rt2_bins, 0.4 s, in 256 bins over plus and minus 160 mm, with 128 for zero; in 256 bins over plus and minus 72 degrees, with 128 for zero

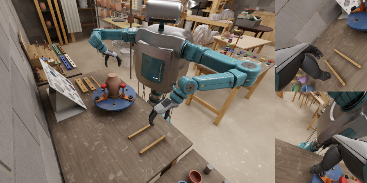R 281 -266 203, 0 0 -100, -84 54 0, 80, tips 15 -1 124, 24 94 126, 6 94 125. L 477 300 172, 0 -1 -100, -92 39 0, 64, tips 15 -7 124, 24 -86 126, 6 -86 126. Base. Camera 910 509 706, -61 -50 -61, -65 76 3

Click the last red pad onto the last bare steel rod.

1 128 128 128 128 128 128 43 128 128 128 128 128 128 128 128 128 128 128 128 128 128 128 85 128 128 128 128 128 128 128 128 128 128 128 128
